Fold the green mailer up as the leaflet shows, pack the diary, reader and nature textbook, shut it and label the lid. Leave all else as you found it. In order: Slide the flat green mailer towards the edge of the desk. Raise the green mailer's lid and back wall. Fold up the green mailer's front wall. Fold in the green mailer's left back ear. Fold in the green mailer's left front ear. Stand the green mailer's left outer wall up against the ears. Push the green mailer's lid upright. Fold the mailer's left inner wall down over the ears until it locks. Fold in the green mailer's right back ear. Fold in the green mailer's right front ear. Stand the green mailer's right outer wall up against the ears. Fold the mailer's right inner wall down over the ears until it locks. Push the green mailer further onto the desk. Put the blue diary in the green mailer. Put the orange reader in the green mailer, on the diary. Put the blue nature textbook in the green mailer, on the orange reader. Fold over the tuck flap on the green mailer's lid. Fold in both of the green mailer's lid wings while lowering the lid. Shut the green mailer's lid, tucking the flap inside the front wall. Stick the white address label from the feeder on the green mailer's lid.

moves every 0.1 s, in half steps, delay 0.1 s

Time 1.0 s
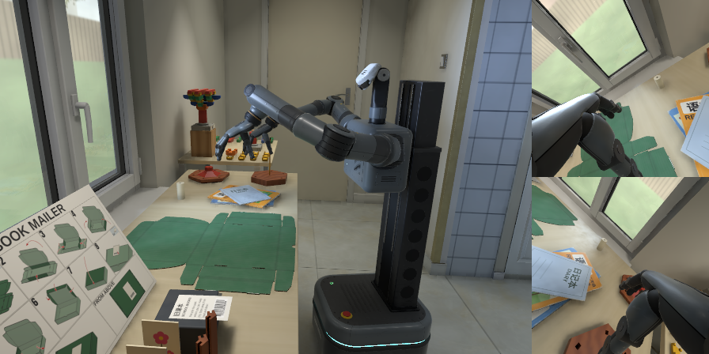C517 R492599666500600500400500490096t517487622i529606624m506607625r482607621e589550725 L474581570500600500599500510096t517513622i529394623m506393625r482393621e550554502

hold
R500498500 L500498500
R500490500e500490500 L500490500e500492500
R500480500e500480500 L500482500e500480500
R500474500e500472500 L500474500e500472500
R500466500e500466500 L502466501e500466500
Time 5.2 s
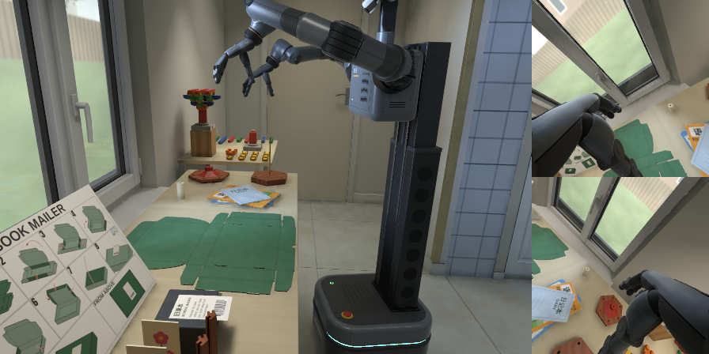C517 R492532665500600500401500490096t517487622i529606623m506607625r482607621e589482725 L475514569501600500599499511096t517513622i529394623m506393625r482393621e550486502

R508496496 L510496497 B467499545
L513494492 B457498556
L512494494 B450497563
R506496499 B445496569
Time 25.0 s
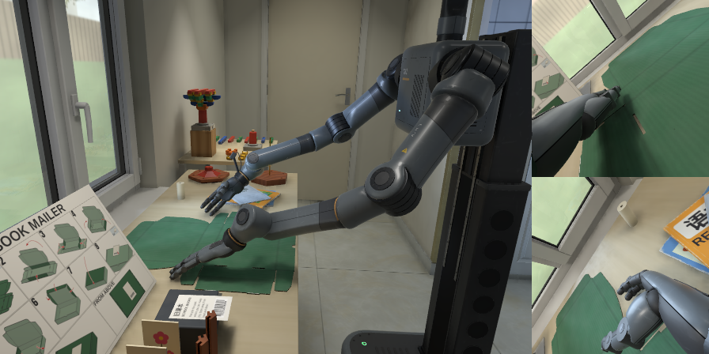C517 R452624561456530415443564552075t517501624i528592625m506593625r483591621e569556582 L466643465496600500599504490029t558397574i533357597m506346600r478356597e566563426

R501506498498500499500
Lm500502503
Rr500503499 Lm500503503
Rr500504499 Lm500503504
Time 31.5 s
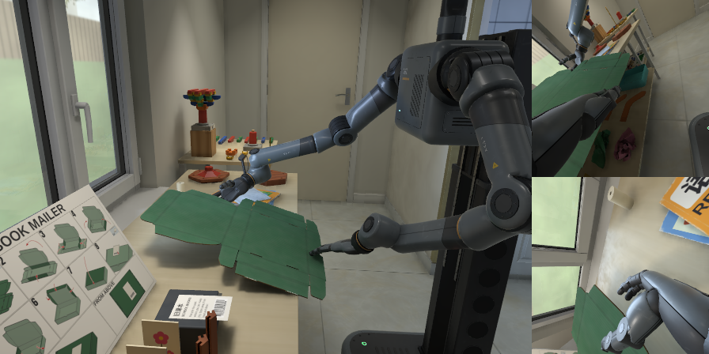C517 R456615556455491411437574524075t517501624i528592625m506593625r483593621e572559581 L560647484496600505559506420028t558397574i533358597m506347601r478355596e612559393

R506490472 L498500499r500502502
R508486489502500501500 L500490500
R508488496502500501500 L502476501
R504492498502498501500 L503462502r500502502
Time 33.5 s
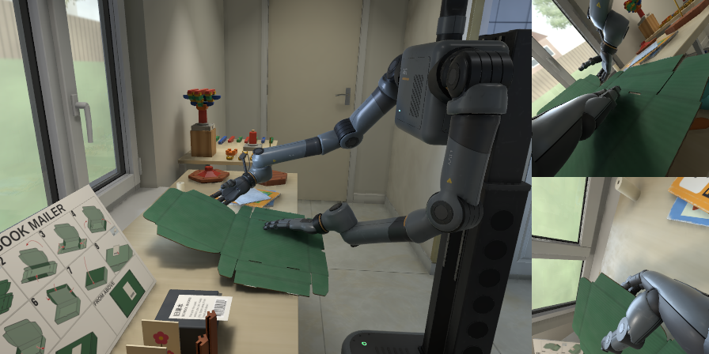C517 R458612551456492410436573525076t517501624i528594625m506593625r483593621e578561584 L525648525469594517581535453030t558397574i533357596m506345598r478354595e606579439

L499536502m500503504
Ri500497500 L501526498498500496500r500503503
Lm500503503r500503504
Ri500496500 Li500503504m500503504r500504504
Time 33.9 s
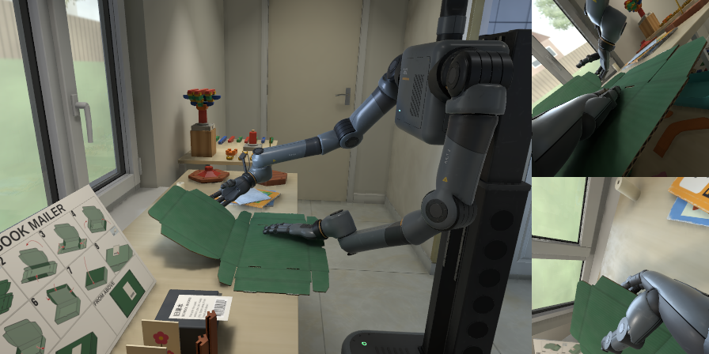C517 R458612551456492410436573524076t517501624i528594625m506593625r483593621e578561584 L525651526468593518581537454031t558397574i534355594m506344598r478354594e605579440

Li499504505m500505505r501504505
R501498498500500503500 Lm500506507
R511490498504498505500i500496501 Lr501505506
R526480499506494509500 Lm500507507
R540470500509492514500 Li499504505m500507508r501505506
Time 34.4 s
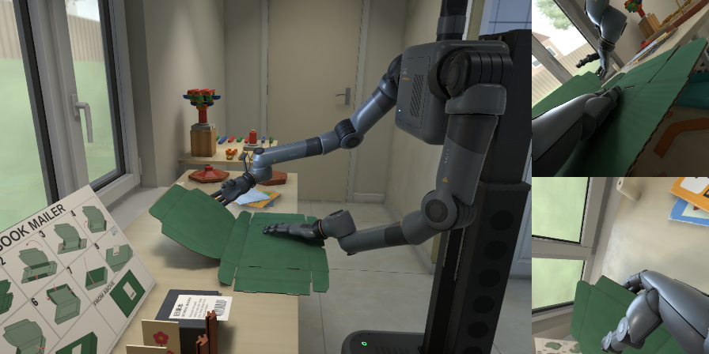C517 R459611551458492410434571525076t517501624i528594624m506593625r483593621e581562586 L525651526468593518581537454030t558397574i534356595m506345599r478354595e604579440

R551462499511490518500i499495501 Li499505505m500507508r501505506
R560464497512488521500e563508535
R562470497510488523500e562508527 Lm500507508
R564476498509486522500i500496500 Li499504505
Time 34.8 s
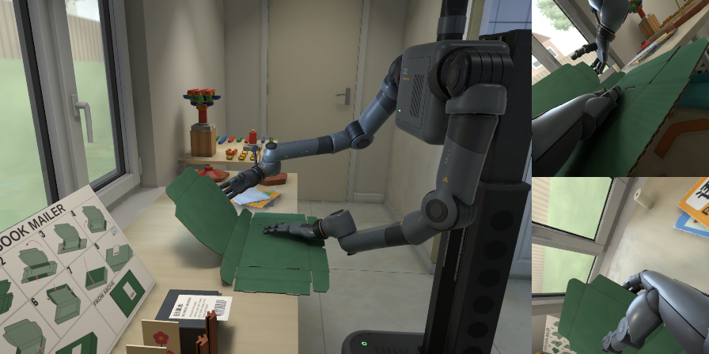C517 R469604550465494407424560525075t517501624i528593625m506593625r483593621e591564592 L525651526467593518581537454029t558397574i533357596m506346600r478356597e604579439

R564480498509486522500 Li499505505
R564482501509486522500 Lm500507507
R564486501509486522500 Li499504504m500507507r500504503
R566494502509488522500i500502500r500497500
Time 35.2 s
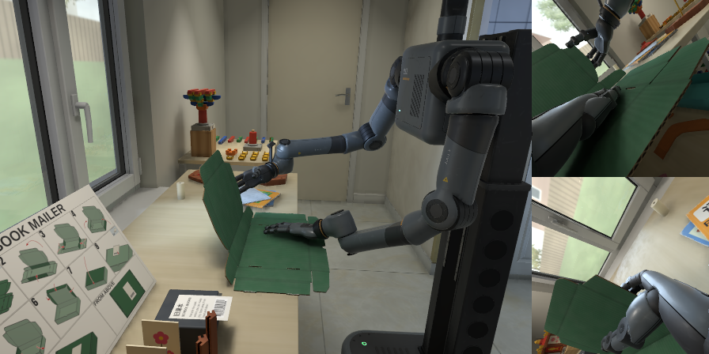C517 R484599550475496403413545521073t517501624i527589625m506593625r483595621e605566594 L525651526467593518580538454028t558397574i533358597m506347601r478356598e605579439

R566500502507488520500i500503500r500496500
R567506501506486519500r500495500
R564512501506486519500 Li499504505
R564518501507488520500r500495501 Lr500502503
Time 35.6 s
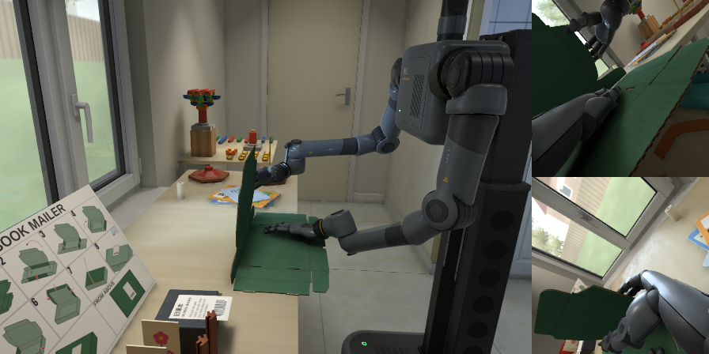C517 R499598550485498401405528514075t517501624i528591625m506593625r483595621e616568592 L525651526467593518580538454028t558397574i533358597m506347601r478357597e604579439

R564522501509490522500r500495501
R561528499511494518500e540504487 Lr500503504
R554530498512496517500r500495500
R544530498511498516500 Li499503504m500506507
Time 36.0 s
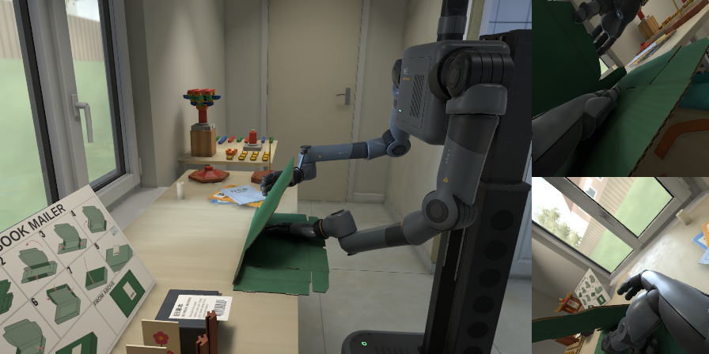C517 R513603549491503400401512509075t517501624i528592625m506593625r483593621e626570588 L525651526467593519580538453028t558397574i533358597m506347601r478356598e604579439

R534526498509498512500
R524520498507498508500
R516514499504500505500 Li500503503r500502503
R507508500502500501500
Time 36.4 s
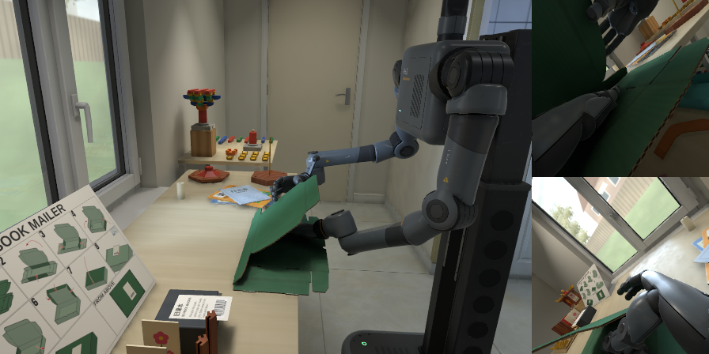C517 R522608549492510401400501508075t517501624i528592625m506593625r483591621e631571585 L525651526467593519580538453028t558397574i533357597m506347602r478356598e604579439

Rr500498500 Lm500506506r500502502
hold
hold
R483492502496500495500r500499500 Lr500502502
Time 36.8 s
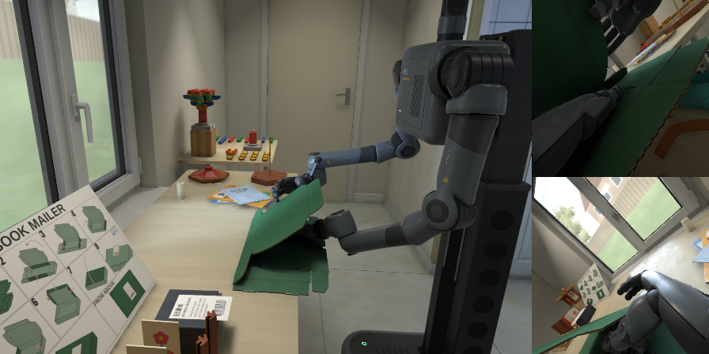C517 R523609549492510401400500508075t517501624i528592625m506593625r483591621e632571584 L525651526467593518580538453029t558397574i533357596m506347601r478356597e605579439

R465480503491502488500
R445468503487502480500 Li499504504m500507507
R433464502485504476500
R423466502487506475500r500501500
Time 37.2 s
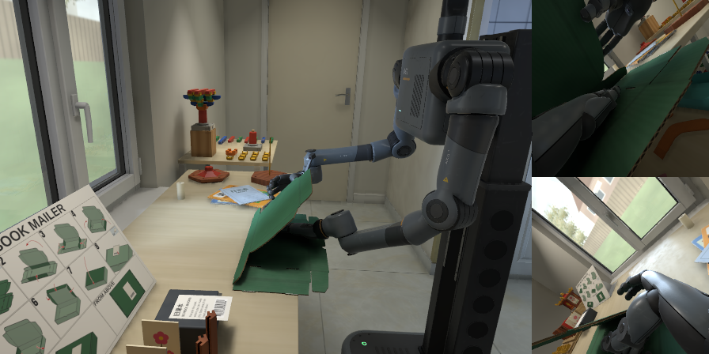C517 R516605550492505400401508509075t517501624i528592625m506593625r483591621e628570587 L525651526467593518580538454029t558397574i533357596m506347601r478356597e604579439

R422474504489510474500
R419482501489514474500e448486526
R420490500491516476500r500501500 Lm500507508
R424498500492514477500
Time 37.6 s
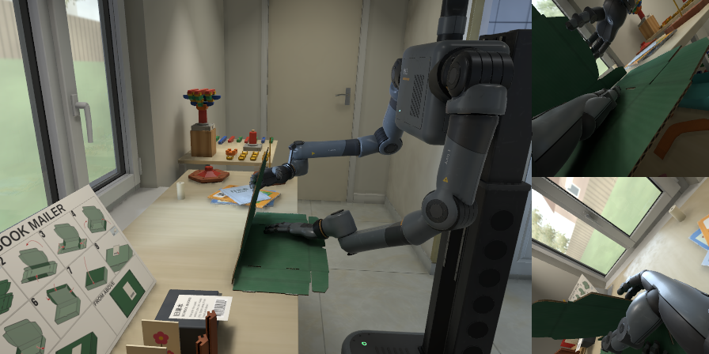C517 R497598550484498401406530515075t517501624i528592625m506593625r483592621e613568593 L525651526467593518580538454028t558397574i533357596m506347601r478356597e604579439

R432506504492514477500
R444510518493512480500
R453510535493510482500
R469510554496508489500
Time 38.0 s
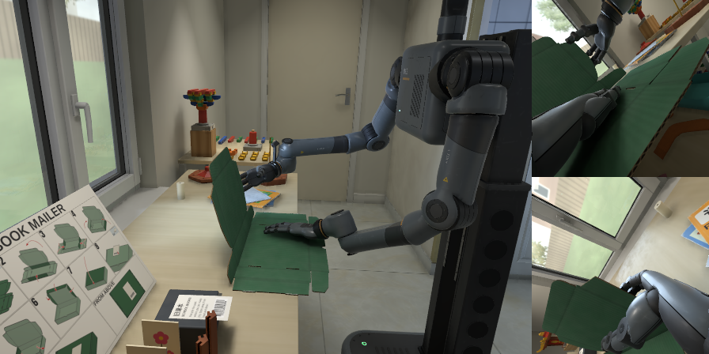C517 R484599552475496403413544520075t517501624i528592625m506593625r483593621e605566595 L525651526467593518580538454028t558397574i533357596m506347601r478356597e604579439

R482508567498506493500 L498512493
R497504563 L495494496r500502502
R504500551502500501500 L492476497
R507500528 L490462493495500494500i500501501m500505505r500500499
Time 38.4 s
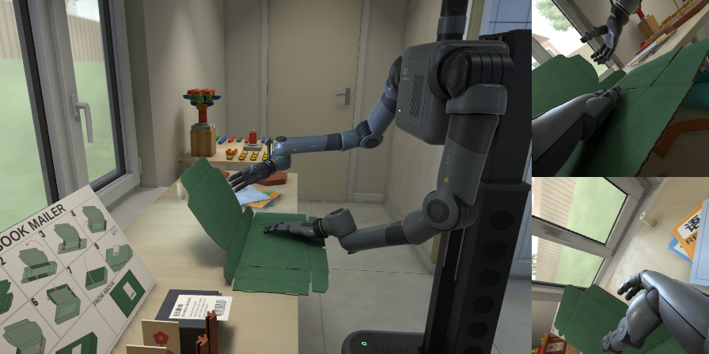C517 R480600565471495404417550523075t517501624i528592625m506593625r483593621e601564596 L525649526468593518580537453026t558397574i533359599m506349604r478357599e605579439

L492452487495504494500i500497498m500500499r500498498
L499452464493514490500i500497497m500495494e473490432
L503456442490524487500i500498497m500494493e446476396
L505462431489528484500i500498497m500495495e430460384
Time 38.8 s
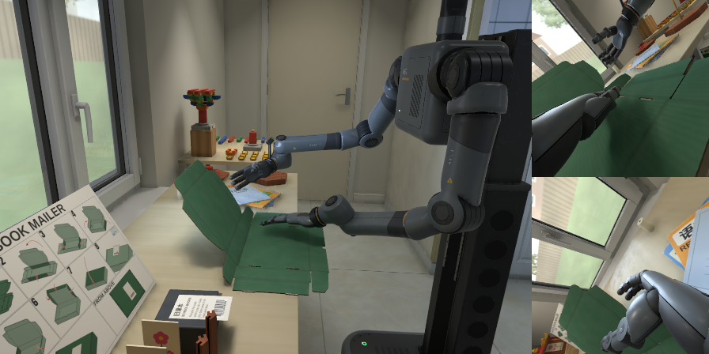C517 R481600568471495404416549523075t517501624i528592625m506593625r483593621e601564597 L523640522474595515580530448026t558397574i533358597m506352606r478356597e605578432

L506464429488528483500i500498497e420444390
R500500500 L505470441489524484500
L503476457491518488500
L501486476495508494500
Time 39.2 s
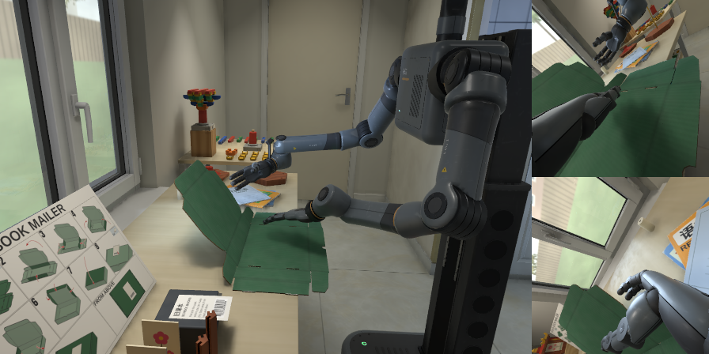C517 R481600568471495404416549523075t517501624i528592625m506593625r483593621e601564597 L525632508487599511570517431027t558397574i533359599m506347601r478356597e590567409

hold
hold
hold
Lt503502501i500499498
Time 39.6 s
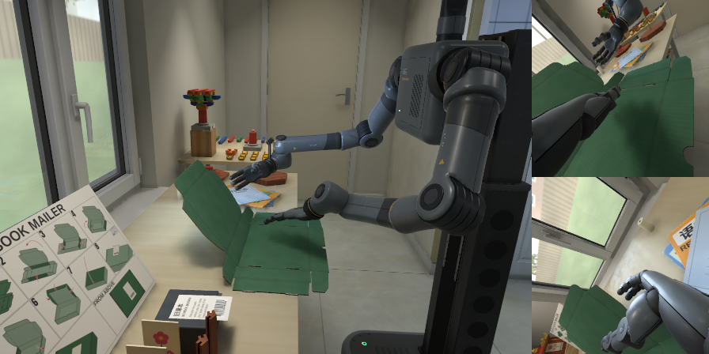C517 R481600568471495404416549523075t517501624i528592625m506593625r483593621e601564597 L526631505490599509568513428027t558397574i533360600m506347601r478356597e586564405

Lt518518511i499507507m500506506r500502502
Lt521546530i498515514m500518515r501510510
Lt501575544i497524518m500536521r503523518
Lt459591541i497524515m500536516r503530519
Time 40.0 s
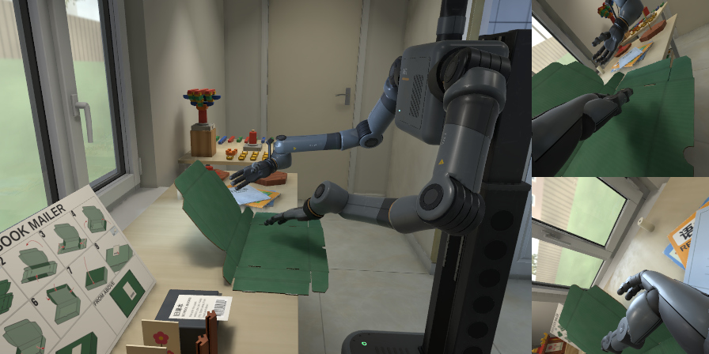C517 R481600568471495404416549523075t517501624i528592625m506593625r483593621e601564597 L526631505490599509568513428042t578424592i532372611m506359612r479362603e586564405

Lt444573522i498518509m500527508r502521512
Lt452545505r502515506
Lt479522497m500505501r501508503
Lt489509497
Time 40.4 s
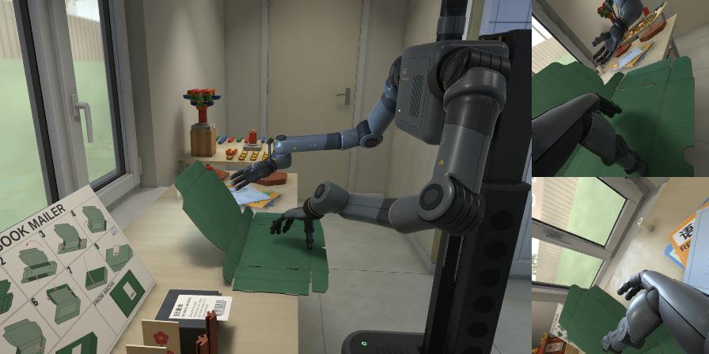C517 R481600568471495404416549523075t517501624i528592625m506593625r483593621e601564597 L526631505490599509568513428096t522510623i529397625m506392624r482391620e586564405

hold
hold
R507500498506500495500 L492482497498508499500t499498501i500498499m500502500r500502500
R514500495516500489500 L483464492494514498500
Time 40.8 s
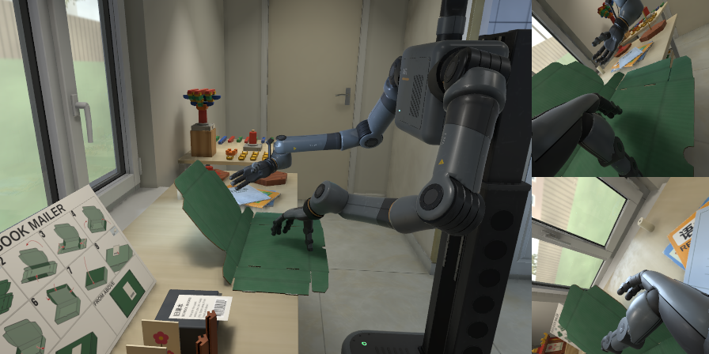C517 R481600568471496404416550523075t517501624i528592625m506593625r483593621e601564597 L526630505491599509568513427096t517513622i529398625m506393625r482393621e586564405

R519498492524500485500e521462551 L468452489491522496500
R523500490529500485500 L458452486489528494500
R526502489532500484500 L452462487489532494500
R528504489532500484500 L451478485490532493500
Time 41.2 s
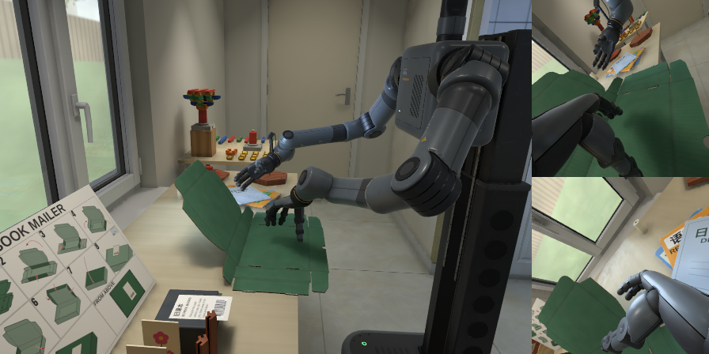C517 R485601567472518406422553533075t517501624i528592625m506593625r483593621e605556607 L518621502495600504553506416096t517511622i528400625m506394624r482395621e571552401

R530506490530498487500 L451498485490530493500
R530506490531498489500 L450514487490530493500
R528506489533498493500 L454534488490528493500
R528504489534496495500 L460550490491526496500
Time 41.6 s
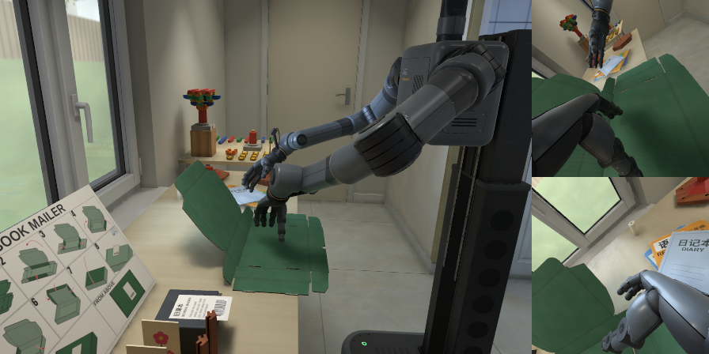C517 R492603565476543413426550545075t517501624i528592625m506593625r483593621e609548613 L507622498500600497532497405096t517511622i528400625m506394624r482395621e554535404

R530506487534494495500 L475550493492516497500
R531504486534494495500 L488542496497506498500
R533506483535490494500 L499536494
R534506481535488494500 L503532492500502500500
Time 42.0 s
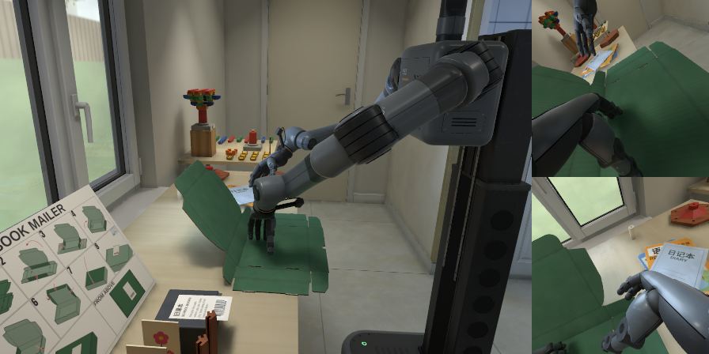C517 R500605562483567428425539554075t517501624i528592625m506593625r483593621e613549613 L502633496502600493522492403096t517511622i528400625m506395624r482395621e547534415

R533508480534488495500 L503526492
R532510477534486498500 L504528485
R531510473533484500500 L504532485i501495498
R529510472532484501500e496500499 L504534485i501494498m500501502
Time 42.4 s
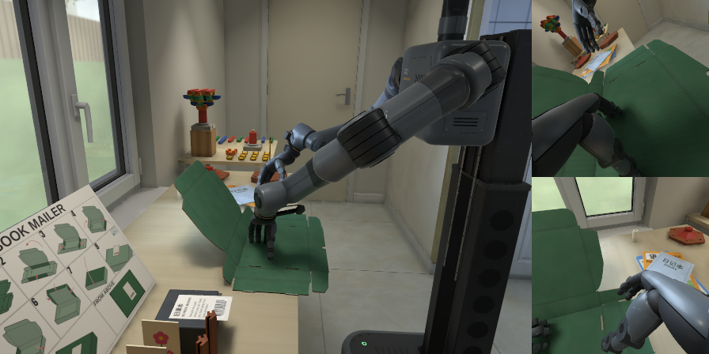C517 R509607558490584447420525555075t517501624i528592625m506593625r483593621e613550613 L503635496499600496521497402096t517511623i529399625m506393623r482395621e548535414

R529512469530484503500 L504534485m500502503
R527512468529482505500 Li501495498m500503503
R525514464525480507500 Lm500505504
R525514461524480508500 Lm500506504
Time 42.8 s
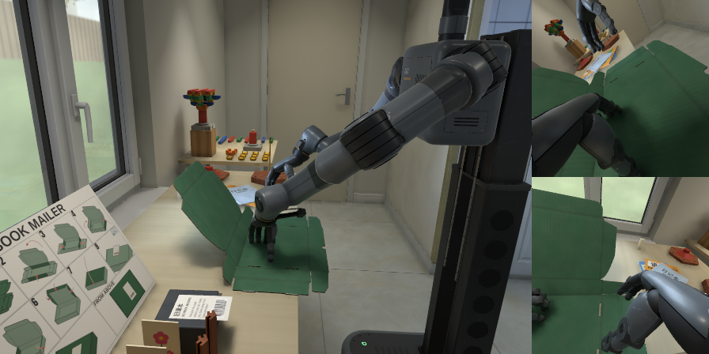C517 R516609551492594466412510547075t517501624i528592625m506593625r483593621e613552611 L503635495499600499521499402096t517511623i529396624m506391623r482395621e548535413

R528514456523480510500 Lm500507504
R529516455520478513500 Lm500507504
R531518453519476514500 Li500495498m500507504
R532520451518474516500 Lm500508504
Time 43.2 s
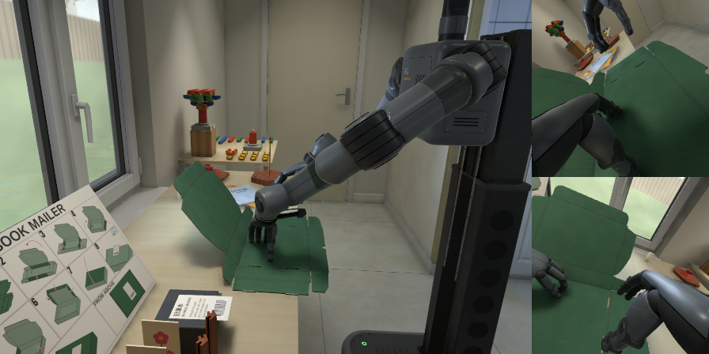C517 R522612542487597479406495535075t517501624i528592625m506593625r483593621e614555609 L503635495498600499521499402096t517511623i529397624m506392623r482395621e548535413

R534522445515474516500e511512488 Lm500508504
R534522448514476515500 Li500498499m500509504
R531522456516482519500 Li500499500
R529520465519490522500 Li500499500m500509504
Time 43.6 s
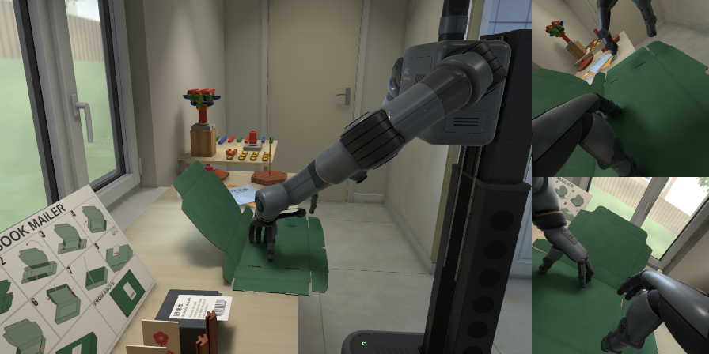C517 R530616531477597488403479515075t517501624i528592625m506593625r483593621e617558606 L503635495498600499521500402096t517511623i529396624m506393624r482395621e548535413

R527518471520496523500 Li500499500
R525514477521500526500 Lm500509503
R524512478518502529500
R524510475514500531500 Lm500510503
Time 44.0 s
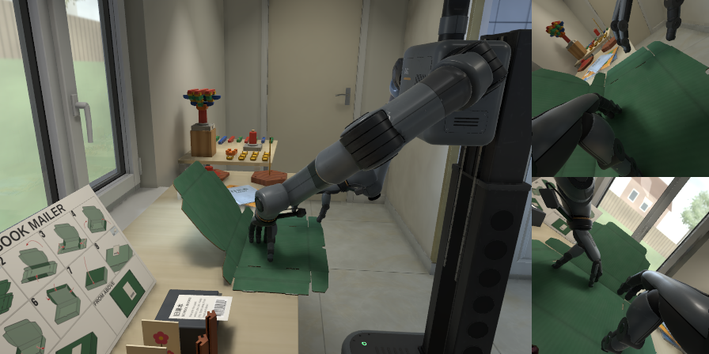C517 R537619525459591502409459508075t517501624i528592625m506593625r483593621e622563599 L503635495498600499521500402096t517511623i529396624m506393625r482395621e548535413

R525510474510498533500
R525510474507498533500e497514480
R526510472503498532500 Lm500510503
R526510472502496534500
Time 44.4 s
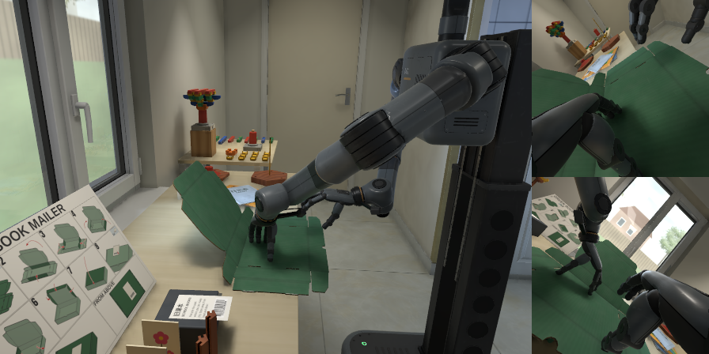C517 R543620520437577507423436503075t517501624i528592625m506593625r483593621e624567594 L503635496498600499521500402096t517511623i529396624m506394625r482395621e548535413

R528514473500494533500
R528516473497492533500
R524512475497494528500 Lm500511503
R515510484498496519500
